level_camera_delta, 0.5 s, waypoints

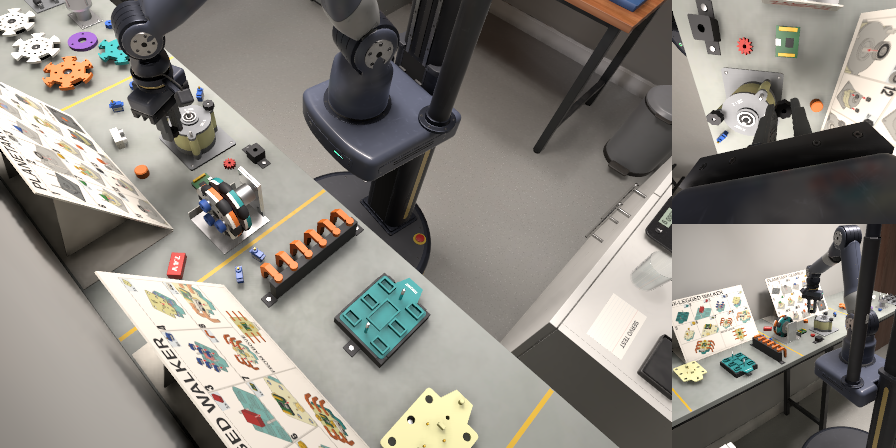R -291 687 651, 0 100 0, -40 0 -92, 22. Base. Camera 1669, 5 84 54, 100 -6 0

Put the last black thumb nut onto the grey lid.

R525487521500434499478 B500500500
